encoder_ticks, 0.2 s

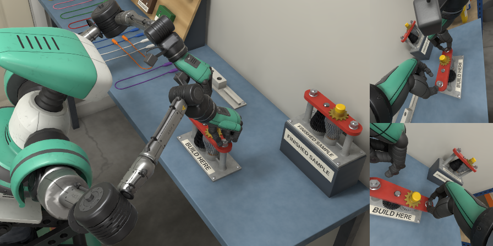R joints -3 121 58 113 95 -72 49, 586 -219 115, 3 0 -100, 100 2 3, 2, tips 12 36 124, 17 61 125, 7 45 63, -11 43 56, -22 42 51. L joints 141 22 -77 95 90 -77 38, 558 -79 147, 4 -4 -100, -77 64 -5, 17, tips 15 -24 124, 15 -70 126, 6 -43 74, -10 -40 66, -21 -39 60. Torso joints 28. Base. Camera 209 -1050 1001, 23 70 -67, 95 -30 1
2019,3424,2703,3335,3124,1226,2608,2,12,36,124,17,61,125,7,45,63,-11,43,56,-22,42,51,3652,2297,1177,3125,3071,1171,2486,17,15,-24,124,15,-70,126,6,-43,74,-10,-40,66,-21,-39,60,28,0,0,2048

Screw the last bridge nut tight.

2033,3449,2691,3338,3106,1196,2700,0,19,62,113,21,34,113,7,45,63,-10,42,56,-21,41,51,3652,2298,1177,3126,3070,1171,2487,17,15,-25,124,15,-69,126,6,-43,75,-10,-40,66,-21,-39,60,28,0,0,2048
